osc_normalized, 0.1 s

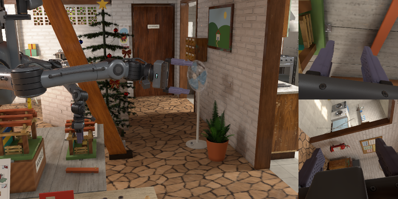R 754 -559 1499, 87 -49 -10, 3 -14 99, 94. L 384 305 972, 0 0 -100, -21 -98 0, 49. Base. Camera 347 -1550 1692, 25 94 -25, 97 -26 -1

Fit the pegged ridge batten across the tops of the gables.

[0.000, 0.000, 0.000, 0.000, 0.000, 0.000, -1.00, -0.003, -0.131, -0.074, 0.002, 0.001, -0.026, -0.04, 0.000, 0.000, 0.000]
